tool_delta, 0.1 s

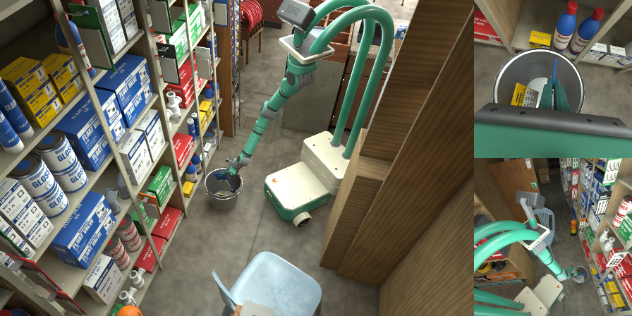R -108 1988 1600, -53 82 21, 30 -5 95, 5. Camera 2296, 0 75 66, 100 0 0

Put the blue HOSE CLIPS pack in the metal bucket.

R482499526500500500496
